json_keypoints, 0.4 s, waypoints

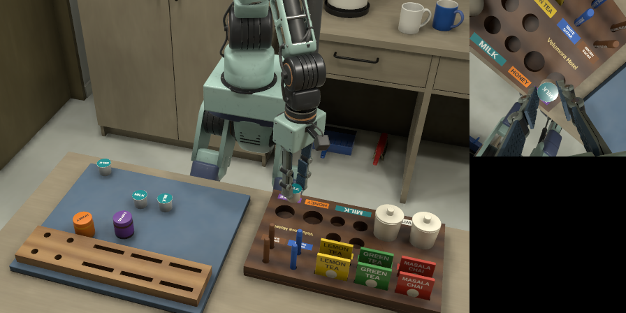R 372 201 108, 0 0 -100, 86 -52 0, 34. Base. Camera 1372 365 965, -76 -23 -61, -29 96 0
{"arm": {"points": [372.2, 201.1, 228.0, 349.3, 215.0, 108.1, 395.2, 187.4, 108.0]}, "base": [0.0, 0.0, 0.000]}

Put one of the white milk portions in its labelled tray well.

{"arm": {"points": [377.2, 314.4, 219.3, 354.6, 324.7, 99.4, 399.5, 305.6, 99.2]}}
